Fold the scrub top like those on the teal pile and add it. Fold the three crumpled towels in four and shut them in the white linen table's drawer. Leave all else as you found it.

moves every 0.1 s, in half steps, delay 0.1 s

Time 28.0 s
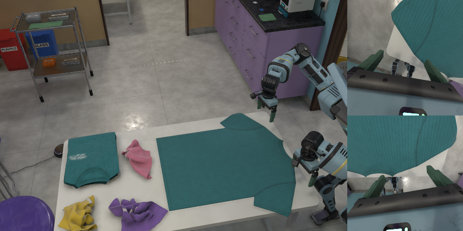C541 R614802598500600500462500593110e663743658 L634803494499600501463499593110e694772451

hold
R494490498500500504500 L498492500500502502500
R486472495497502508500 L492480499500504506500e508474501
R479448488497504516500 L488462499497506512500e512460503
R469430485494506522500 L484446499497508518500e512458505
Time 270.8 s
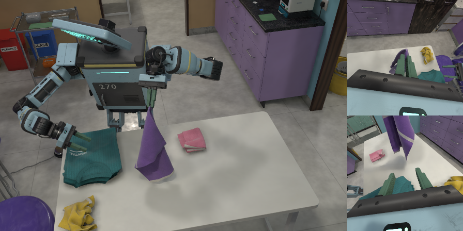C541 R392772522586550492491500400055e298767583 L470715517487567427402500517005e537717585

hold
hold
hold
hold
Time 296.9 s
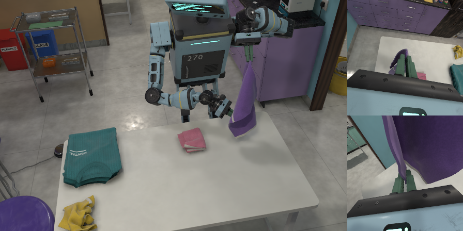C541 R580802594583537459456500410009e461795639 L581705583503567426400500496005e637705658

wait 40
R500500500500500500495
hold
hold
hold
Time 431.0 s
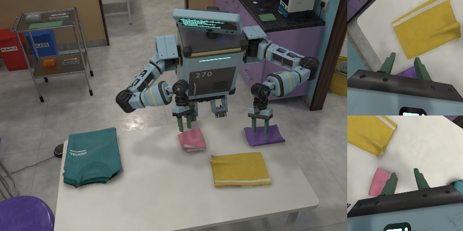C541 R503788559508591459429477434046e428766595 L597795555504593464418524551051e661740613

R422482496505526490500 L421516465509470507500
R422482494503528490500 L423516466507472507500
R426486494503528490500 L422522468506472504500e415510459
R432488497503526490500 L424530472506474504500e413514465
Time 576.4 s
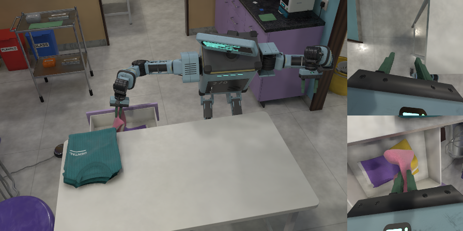C541 R401832638478596482405475484011e432797720 L676785624499593462400500502055e719779691

hold
hold
hold
hold
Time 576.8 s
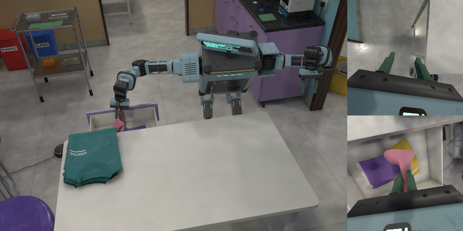C541 R401834638477596482405474484011e432798721 L676785624499593462400500502055e719779691

hold
hold
hold
hold
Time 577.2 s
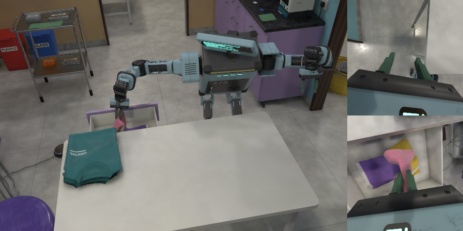C541 R401834638478596482405474484011e432798721 L676785624499593462400500502055e719779691

hold
hold
hold
hold
hold
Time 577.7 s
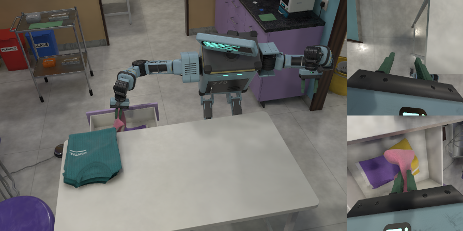C541 R401834638478596482405474484011e432798721 L676785624499593462400500502055e719779691

hold
hold
R504506500500500502500
R510516501500500504500e502496506
R514526503500500504500e503498510
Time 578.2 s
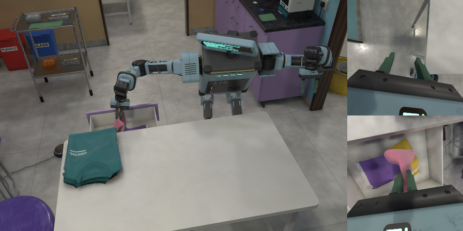C541 R402835638477595482405474484011e432798721 L676785624499593462400500502055e719779691

R516532503500500504500e505502514
R520534504500500504500
R524532504500500506500
R528528504
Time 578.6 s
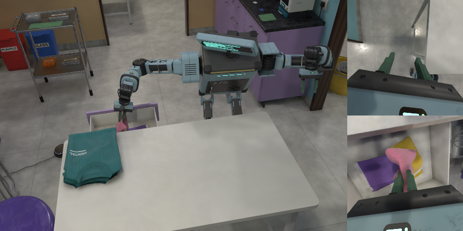C541 R406842639474595482406471484011e433798724 L676785624499593462400500502055e719779691

R530526502498500504500
R530526502500500504500
R530526502500500504500
R524522502500500504500
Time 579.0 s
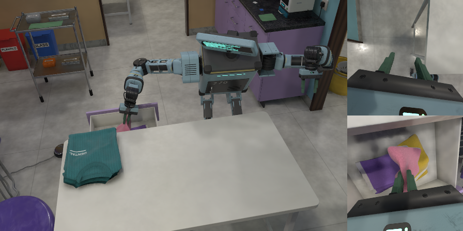C541 R411847639471594481407468484011e434799726 L676785624499593462400500502055e719779691

R516514503
R508508501
R504502500
R500500500500500502500
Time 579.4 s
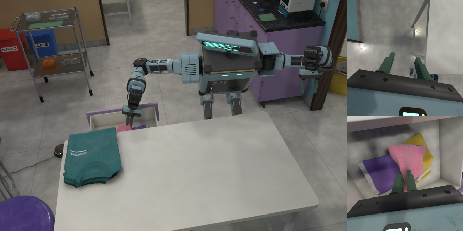C541 R415850640470593481407466484011e435800727 L676785624499593462400500502055e719779691

hold
hold
hold
R506504500
R514510501
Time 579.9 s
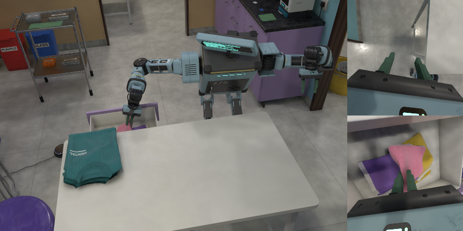C541 R415850640469593481407466484011e435800727 L676785624499593462400500502055e719779691

R522516502500500502500
R528522502500500504500
R530524504500500504500
R530522504
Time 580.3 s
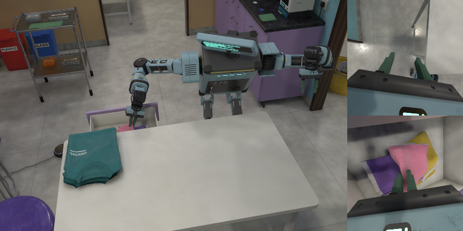C541 R420854640467592480408464484011e435800728 L676785624499593462400500502055e719779691

R530524502500500502500
R530524502e498496500
R532522503500498502500e498496498
R532522505e498496498
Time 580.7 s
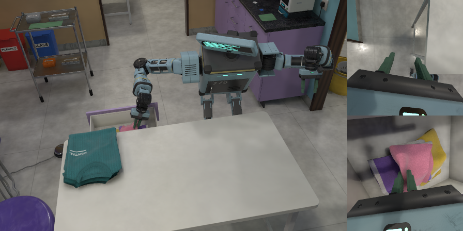C541 R426859641466592480408463484011e435800728 L676785624499593462400500502055e719779691

R532522505
R530522504
R526518502
R518512501
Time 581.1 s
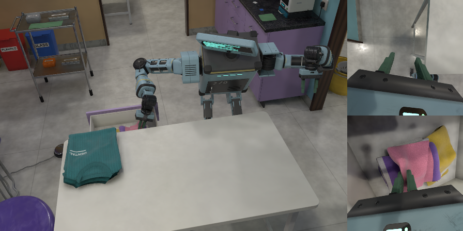C541 R433864642466592480409463484011e435800727 L676785624499593462400500502055e719779691

R510506501
hold
hold
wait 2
R502500500500500502506
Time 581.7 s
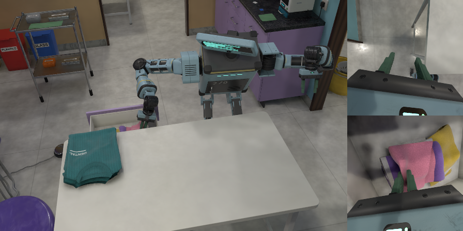C541 R435865642466592480409463484011e434800726 L676785624499593462400500502055e719779691

R502502500500500500515
R504502500500500500503
R504502500500502500495
R504502500
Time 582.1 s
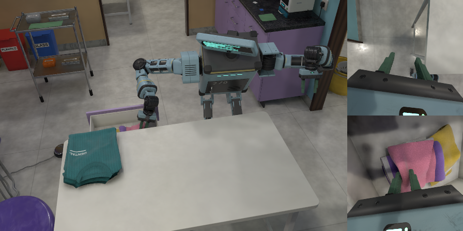C541 R435865642466592480409463484016e434800726 L676785624499593462400500502055e719779691

R504502500500500500512
hold
R504502500
hold
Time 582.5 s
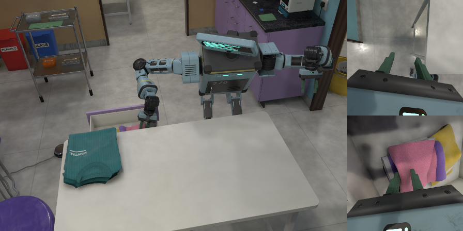C541 R436866642466592480409462484029e434800726 L676785624499593462400500502055e719779691

hold
hold
R508488503
R516474503500500500504
R520458502500500498500
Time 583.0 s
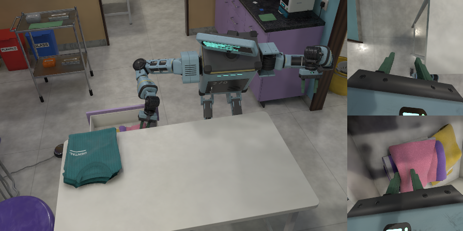C541 R436866643466592480409463484029e434800726 L676785624499593462400500502055e719779691

R516446501502500496500
R508438501505502492500
R498436500507502491500
R484438503511504489500
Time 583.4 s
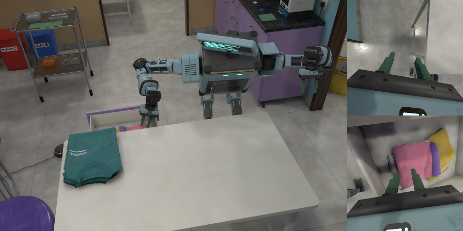C541 R440854643468593482408465484033e435800727 L677785624499593462400500502055e719779691

R473442506513504489500
R465446507515504489500
R463446509517502489500e490486479
R461446511517504489500e490482479
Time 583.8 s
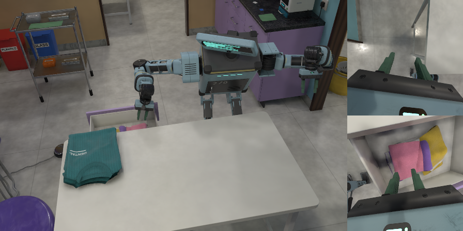C541 R435841644476597491405474484033e433800724 L676785624499593462400500502055e719779691

R461448513517504489500e489474481
R459452513517504489500e488458479
R457456517519502489500e488456477
R452464522523502490500e492472479
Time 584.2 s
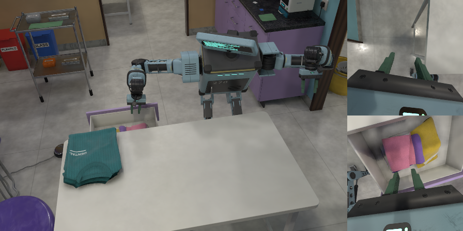C541 R426830647484599504403484483033e431794719 L676785624499593462400500502055e719779691

R448472526523502492500e492478477
R454480524519502493500e493480483
R468486520514502497500e497476490 Le498500500
R483492509508502499500e498480494
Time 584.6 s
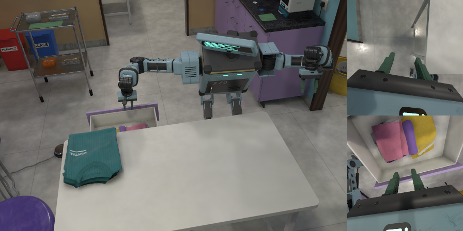C541 R416824652491598519402494483033e430788715 L676785624499593462400500502055e719779691

hold
hold
hold
R496504498498506502505
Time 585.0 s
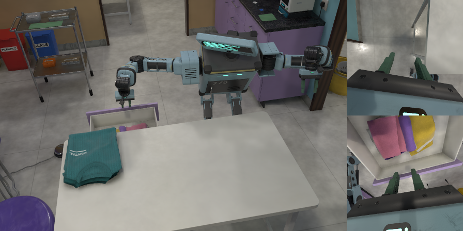C541 R414823653491597523401495483033e430786714 L677785624499593462400500502055e719779691

R488508495496512502500
R483514491492520501500
R479518486488526503500
R475520486488530503500
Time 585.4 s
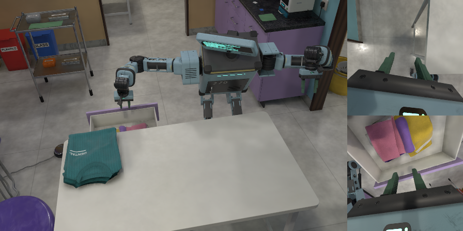C541 R412824651493598520400494492038e430786714 L677785624499593462400500502055e719779691

R475520486488530503505
R475520484488530503500
R475518484488530503500
R475518484488530503500
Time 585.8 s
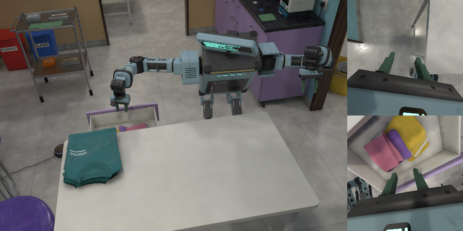C541 R407828648494599513401493515043e430787714 L676785624499593462400500502055e719779691

R475518484488530503505
R475518486488528503500
R475518486488528503500
R475522486488530503500
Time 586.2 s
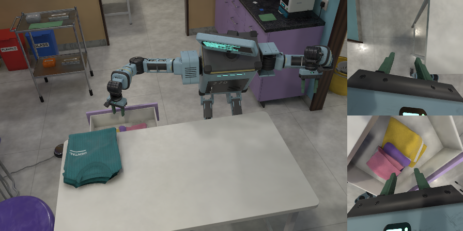C541 R402832645495600506406493534048e430788714 L676785624499593462400500502055e719779691

R475526486490530503503e498498498
R473532486492530503500e498494494
R473538486494530504500
R473540484494532504500
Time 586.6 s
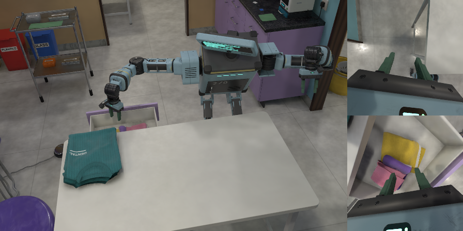C541 R396838641494600499418495557051e429788713 L677785624499593462400500502055e719780690

R473540486494532504500
R473540486494532504500
R473540486494530504505
R473540486492530503500
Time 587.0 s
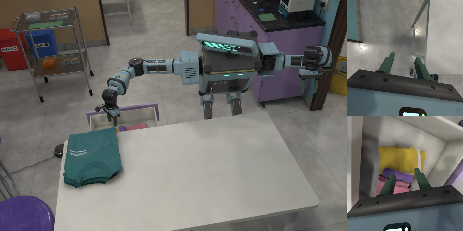C541 R390847638491600496434497575051e429788709 L676785624499593462400500502055e719780690

R475538488494530504500
R479530490496526504497
R485522491496518504500
R492512495
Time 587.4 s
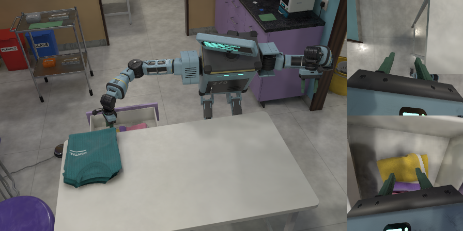C541 R385855635488599495452499588053e428789705 L676785624499593462400500502055e719780690

R498504500498502500500
hold
R500498500
hold
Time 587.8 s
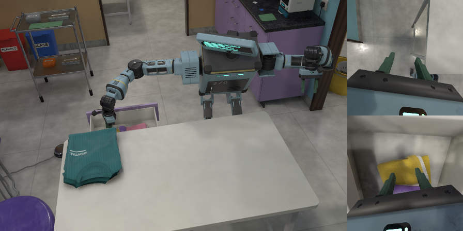C541 R384856635487599493455500589053e428789704 L676785624499593462400500502055e719780690

hold
hold
R500506500
R498514498
R496522496
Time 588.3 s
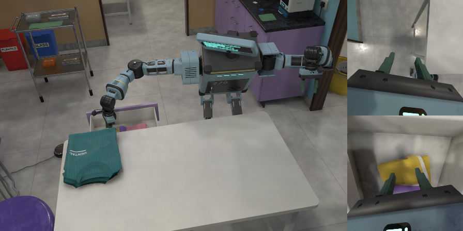C541 R384857635487599493455500589053e428789704 L677785624499593462400500502055e719780690

R496526496
R496528498
R496528498
R496528498
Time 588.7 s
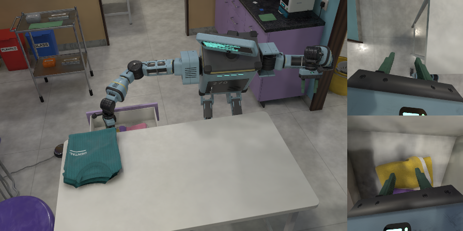C541 R383862634488599493455500589053e428789702 L676785624499593462400500502055e719780690

R496528496500500500505
R496528496
R498528500500500500503
R500530500
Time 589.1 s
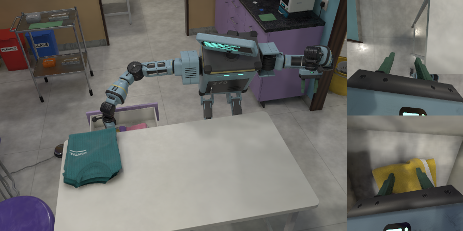C541 R383868633488599494455500589058e428789698 L677785624499593462400500502055e719780690

R500528500
R498522500
R500516500
hold
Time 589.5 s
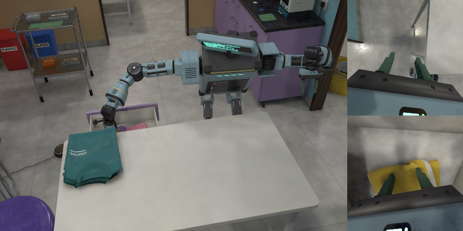C541 R383874633488599494455500589056e428789695 L677785624499593462400500502055e719780690

R500506502500500500504
hold
R500504500500500500497
hold
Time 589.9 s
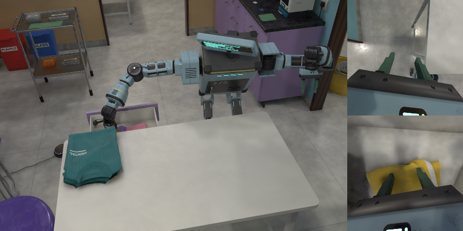C541 R383875633487599494455500589060e428789695 L677785624499593462400500502055e719780690

hold
hold
R500506500
R500508500
hold
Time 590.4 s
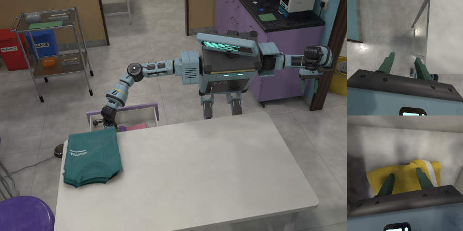C541 R383875633487599494455500589057e428789695 L677785624499593462400500502055e719780690

hold
hold
R500506500
R500510500
hold
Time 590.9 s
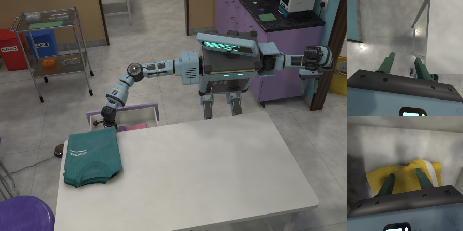C541 R383875633487599494455500589057e428789694 L677785624499593462400500502055e719780690

hold
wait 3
R500510502
R500512502
hold
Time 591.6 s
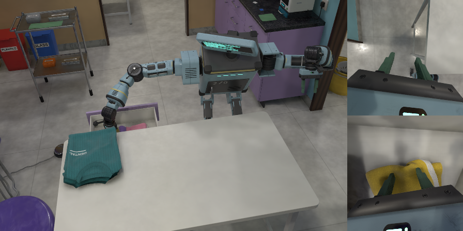C541 R383876633487599494455500589057e428789694 L677785624499593462400500502055e719780690

hold
hold
R500510500500500500504
hold
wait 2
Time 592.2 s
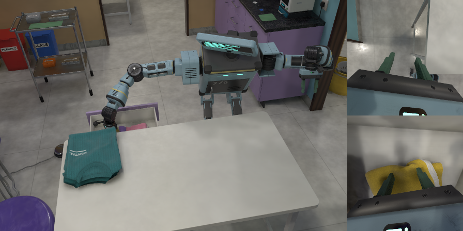C541 R383876633487599494455500589060e428789694 L677785624499593462400500502055e719780690

R500508502500500500505
hold
hold
hold
R500508500500500498505
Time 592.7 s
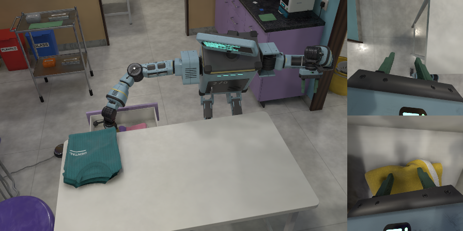C541 R383876633487599494455500589064e428789694 L677785624499593462400500502055e719780690

hold
R500506500500500500505
hold
R500506500500500500505
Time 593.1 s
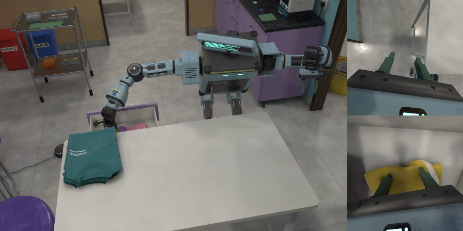C541 R383876633487599493455500589071e428789694 L677785624499593462400500502055e719780690

hold
hold
hold
R500506500502500500504
hold
